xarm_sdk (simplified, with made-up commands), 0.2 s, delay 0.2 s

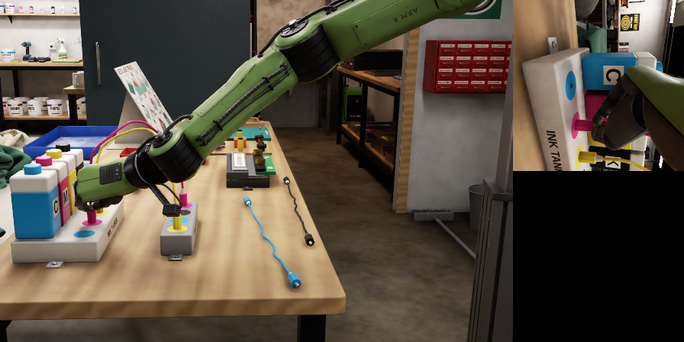R 101 -847 72, -61 -51 -61, 55 -82 14, 0, tips 11 40 123, 16 58 125, 6 44 66, -10 42 58. Base. Camera 1001 -353 388, -95 -20 -24, -21 98 1
arm.set_servo_cartesian([101.1, -846.8, 72.3, 167.3, 51.6, 24.0])
arm.set_gripper_position(0)
arm.move_thumb(11.2, 40.0, 122.8)
arm.move_index(15.8, 57.9, 125.4)
arm.move_middle(6.3, 43.7, 65.9)
arm.move_ring(-9.9, 41.6, 58.4)
base.move(0.0, 0.0, 0.0)

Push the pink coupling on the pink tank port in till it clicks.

arm.set_servo_cartesian([98.2, -847.8, 71.6, 173.9, 55.3, 35.8])
arm.move_thumb(15.4, 35.1, 123.8)
arm.move_index(16.2, 58.0, 124.4)
arm.move_middle(6.3, 43.7, 69.4)
arm.move_ring(-9.9, 41.0, 63.5)
